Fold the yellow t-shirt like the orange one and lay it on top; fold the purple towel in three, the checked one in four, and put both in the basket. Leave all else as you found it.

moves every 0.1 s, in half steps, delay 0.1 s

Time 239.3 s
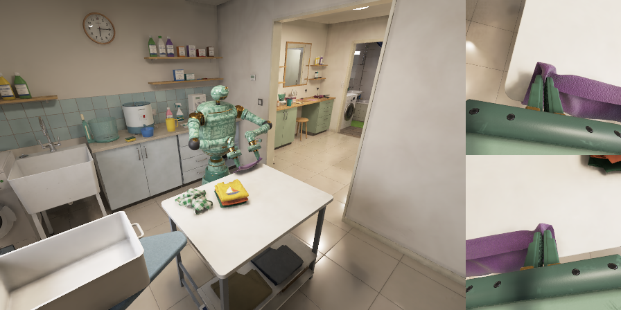C524 R510694631534584457421499438004e427641624 L555694667534584457422500438005e581641746

R543498446496500497500 L543496446496500497500
R543498446496500497500 L543498446496500497500
R543498448496500497500 L543500448496500497500
R541496448497500495500 L543498448496500497500
R543496446497500495500 L541498446494500497500
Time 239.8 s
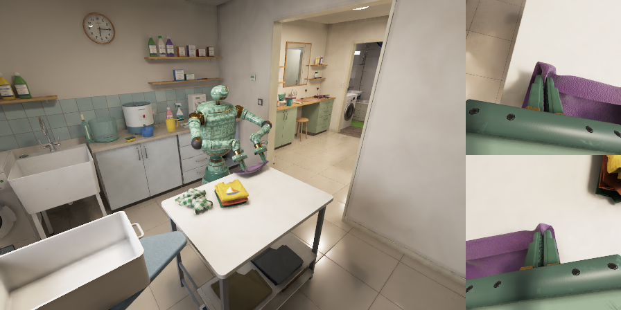C524 R520694618535582455421499438004e432640624 L565694654536582455422500438005e579640741

R543498446496500497500 L543498448
R543498446496500497500 L543498448496500497500
R541496448496500497500 L543498448497500495500
R541496448497500495500 L541498448
R543496448497500495500 L541498448496500497500
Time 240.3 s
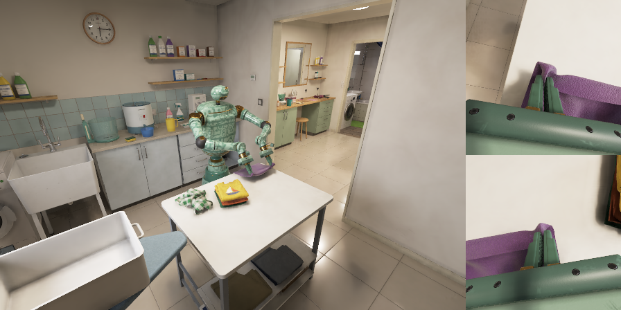C524 R533695602537580452422500438004e440639626 L578695638538580453421501438005e576639733

R543498448496500497500 L541500448494500497500
R543498448496500497500 L543500448
R541496448496502497500 L541498448496500497500
R538496451496502497500 L538498451496500497500
R525496470496500497500 L523498471
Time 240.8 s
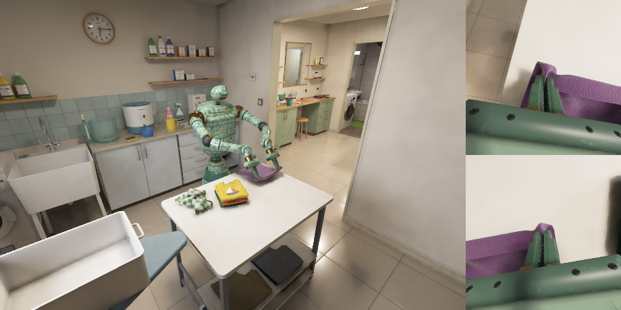C524 R543695590539578451421500438004e452637631 L588695625539578451421500438005e569638723

R510496489 L509498491498498498500
hold
L498498502
hold
hold
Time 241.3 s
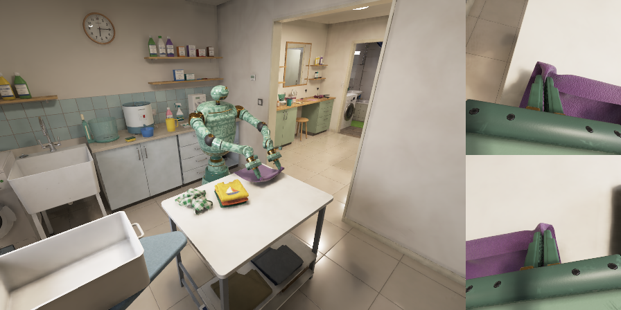C524 R546695586540577449422500438004e456637633 L591695621540577450422500438005e565638719

R500500500 L500500500
L500500498
R502502500
R500500500 L500500500
hold
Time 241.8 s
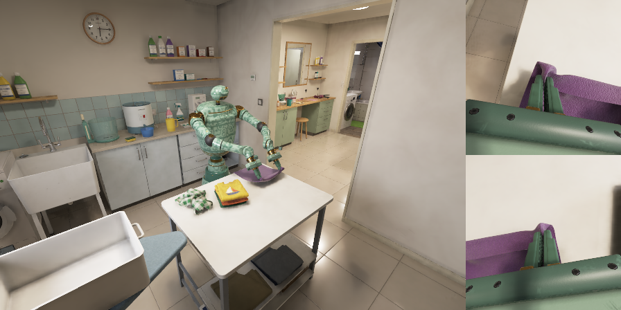C524 R546695585540577450422500438004e457637633 L591695621540577450422500438005e565638719

hold
hold
hold
hold
hold
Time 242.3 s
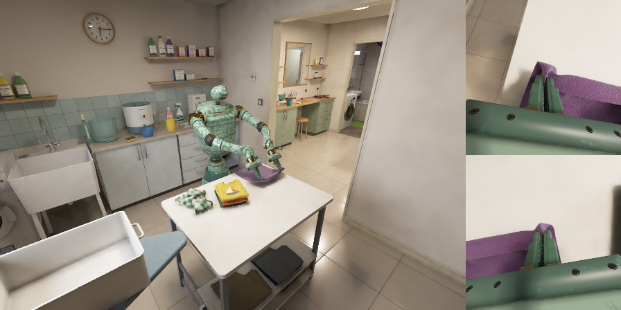C524 R546695585540577450422500438004e457637633 L591695621540577450422500438005e565638719

hold
hold
hold
hold
hold
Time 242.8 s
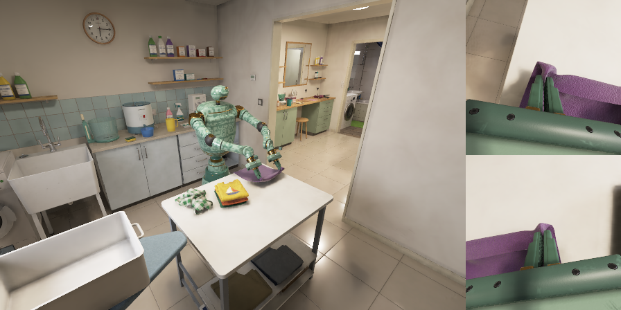C524 R546695585540577450422500438004e457637633 L591695621540577450422500438005e565638719

hold
hold
hold
hold
hold
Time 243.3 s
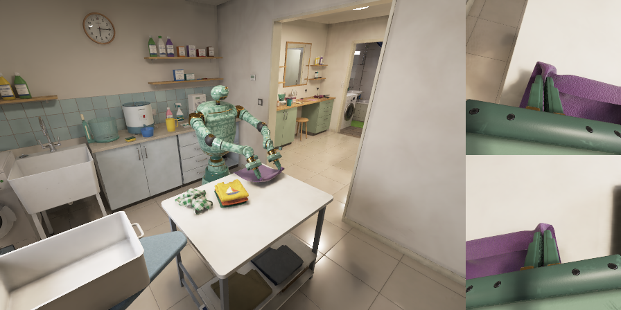C524 R546695585540577450422500438004e457637633 L591695621540577450422500438005e565638719

hold
hold
hold
hold
hold
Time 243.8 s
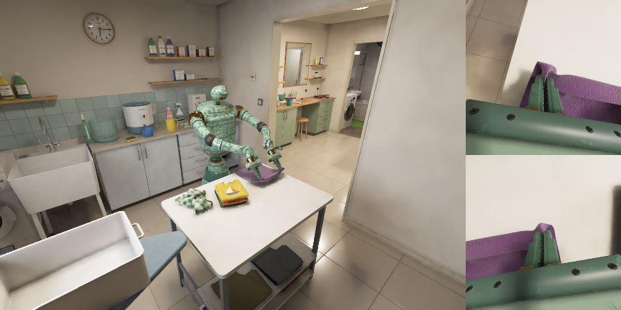C524 R546695585540577450422500438004e457637633 L591695621540577450422500438005e565638719

hold
hold
R506484503 L504484503
R509470506 L509470506
R513462508 L513462508
R511464508 L513462508
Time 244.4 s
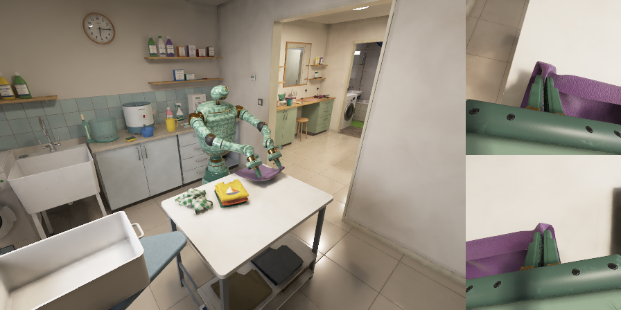C524 R547692586540577450422500438004e457636633 L592692621540577450422500438005e566636719

R511464506 L511464506
R511466506 L512466504
R507478505 L508478503
hold
hold
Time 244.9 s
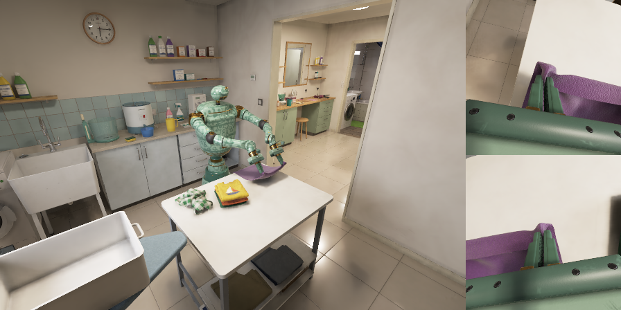C524 R550684587540577450422500438004e459632633 L595684622540577450422500438005e569633721

hold
hold
hold
hold
hold
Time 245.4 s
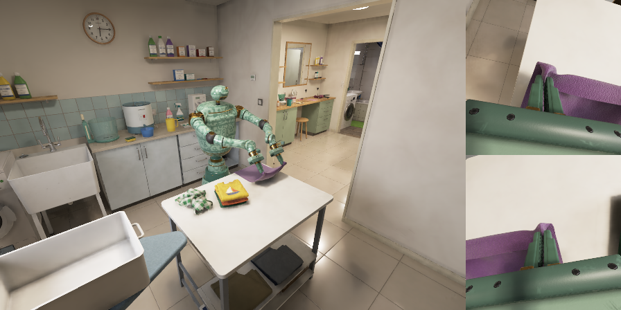C524 R550684587540577450422500438004e459632633 L595684623540577450422500438005e569633721

hold
hold
hold
R500498498 L500498500
R510498489498500498500 L509498491498500498500
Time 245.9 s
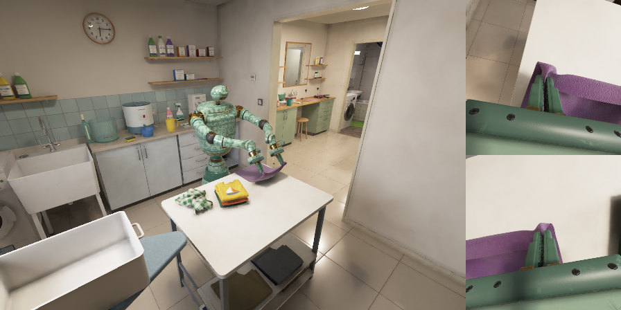C524 R550684587540577450422500438004e459632633 L595684623540577450422500438005e569633721

R521496481495500495500 L521498481495500495500
R526496474493500495500 L526498474495500495500
R526498476 L526498476495500495500
R514498486496502497500 L514498486
R505496497 L505498497
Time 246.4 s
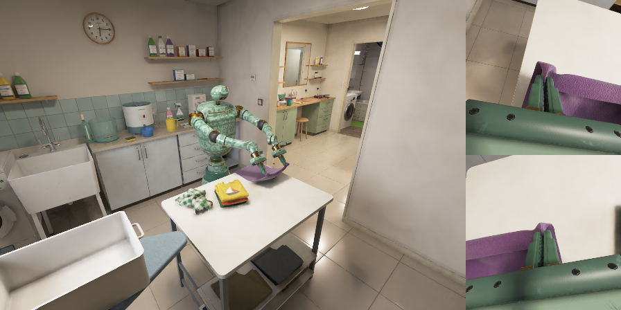C524 R555684582542574447422500438004e466632638 L600684618542574447421500438005e565633717

hold
hold
R500500500
hold
R495498507 L497496506
